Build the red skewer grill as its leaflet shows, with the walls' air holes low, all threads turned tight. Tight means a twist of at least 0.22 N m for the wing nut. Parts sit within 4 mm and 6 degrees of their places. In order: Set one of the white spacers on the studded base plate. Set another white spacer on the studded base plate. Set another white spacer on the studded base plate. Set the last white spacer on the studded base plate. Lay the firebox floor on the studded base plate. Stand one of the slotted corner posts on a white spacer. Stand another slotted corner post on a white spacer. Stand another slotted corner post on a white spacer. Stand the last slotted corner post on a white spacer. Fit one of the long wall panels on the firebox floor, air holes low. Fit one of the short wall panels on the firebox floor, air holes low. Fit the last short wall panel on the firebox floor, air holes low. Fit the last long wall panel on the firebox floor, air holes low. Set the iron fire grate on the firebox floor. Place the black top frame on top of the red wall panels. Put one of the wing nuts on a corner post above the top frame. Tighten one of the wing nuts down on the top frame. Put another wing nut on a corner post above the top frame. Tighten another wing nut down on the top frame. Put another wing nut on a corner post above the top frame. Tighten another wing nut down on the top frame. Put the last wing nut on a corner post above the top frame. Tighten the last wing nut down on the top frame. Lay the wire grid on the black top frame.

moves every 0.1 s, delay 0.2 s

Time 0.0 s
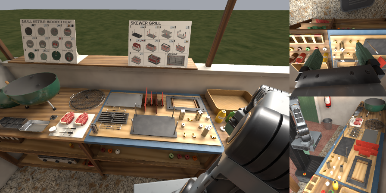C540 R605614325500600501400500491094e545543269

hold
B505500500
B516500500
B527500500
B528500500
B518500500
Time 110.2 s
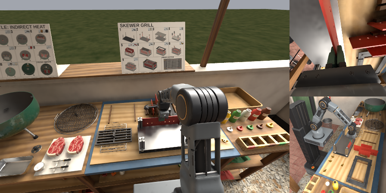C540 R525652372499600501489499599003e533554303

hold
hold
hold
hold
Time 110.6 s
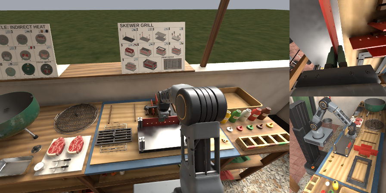C540 R525652372499600501489499599015e533554303

hold
hold
hold
R500488500
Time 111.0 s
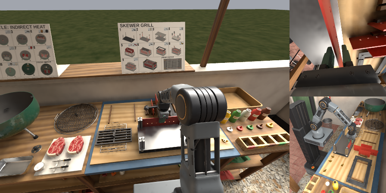C540 R525652372499600501489499599024e533554303

R500476501500498500506
R498470509500490500500
R495472520500480500500
R492482528500472500500
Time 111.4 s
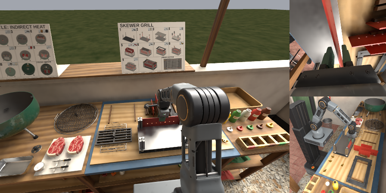C540 R525646373499600501487499599024e533552300

R492493531500468500500
R491501533500466500500
R491504533500465500500
R491506533500465500500
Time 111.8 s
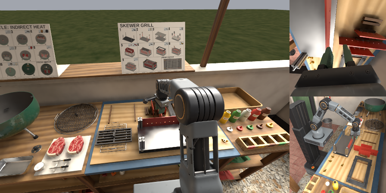C540 R522639385499600500447499585030e531557308

R491508533500465500500
R491511533500466500500
R491513533501465500500
R492515533501466500500
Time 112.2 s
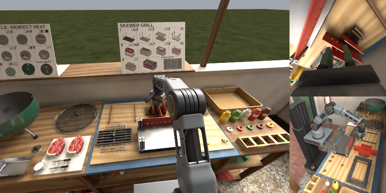C540 R518643400500600499409500542030e529569320

R492517531501468500500
R493519524500475500500
R495519516500482500500
R498511508501491500500
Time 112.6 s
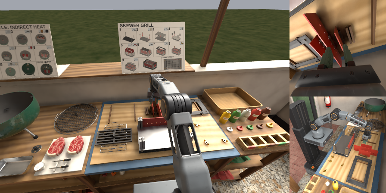C540 R515649412500600500400500501030e527584331

hold
R500499500
hold
R500502500
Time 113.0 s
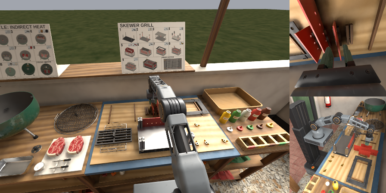C540 R514653415500600500401500489030e526588332

R501511500
R501521499
R500526500
R500524500
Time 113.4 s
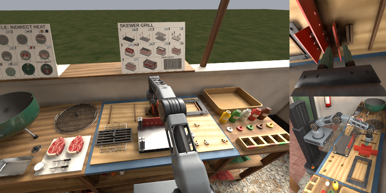C540 R514656415500600500401500489030e526589333

R500515500
R500505500500500501500
hold
R500500500500500500470
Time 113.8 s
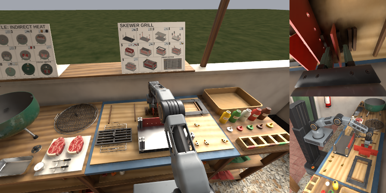C540 R514664415500600500401500489030e526592334

hold
hold
hold
hold
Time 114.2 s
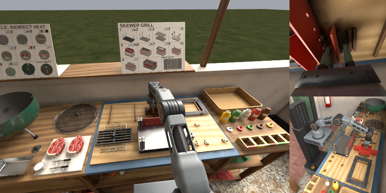C540 R514664415500600500401500489020e526592334

hold
hold
hold
hold
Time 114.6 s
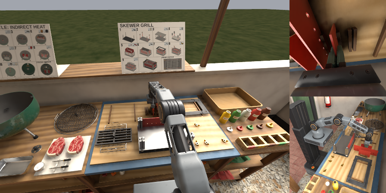C540 R514664415500600500401500489003e526592334

hold
R500488500
R500475500
R500465500
R500461499
R498457494
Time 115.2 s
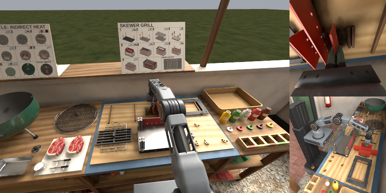C540 R514655415500600501401500489003e526588332

R495453486
R491455471
R487462459
R484469450
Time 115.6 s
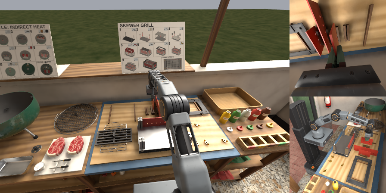C540 R512637408500600501401500489003e526576325

R482477447
R482483444
R481486442
R481490442
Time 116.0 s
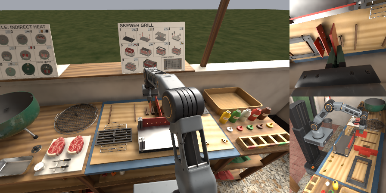C540 R504626386500600501401500489003e525557306

R481494443
R481499443
R482505446
R487514461
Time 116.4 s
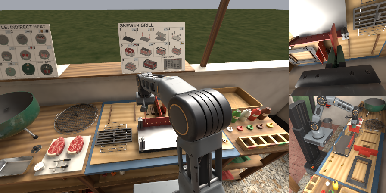C540 R496623362500600501401500489003e527547287

R493519478
R497514492
R499505498
hold
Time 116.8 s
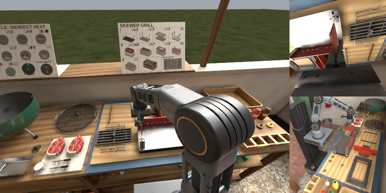C540 R492629350500600500401500489003e527545281

hold
R500504500
R500507501499500500500
R500509501
R500508501
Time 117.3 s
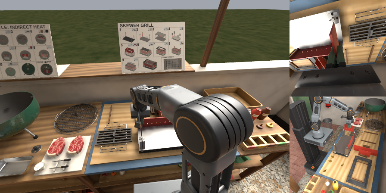C540 R492630351499600500401499489003e527545282

R500507500
R500507500
R500505499
hold
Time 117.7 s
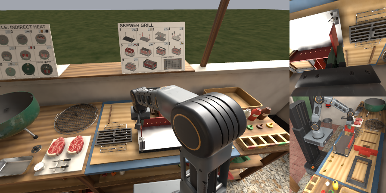C540 R492634351499600499401499489003e526546284

hold
hold
R500513501
R500528501
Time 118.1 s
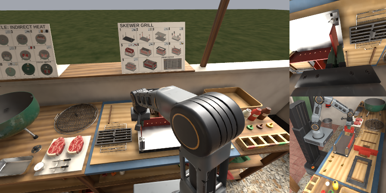C540 R492635351499600499401499489003e526546284

R500537500
R500536499
R500526499
R500516500
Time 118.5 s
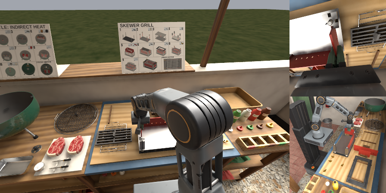C540 R492647351500600499401499489003e523548290

R500506500
R500502500500500500521
hold
hold
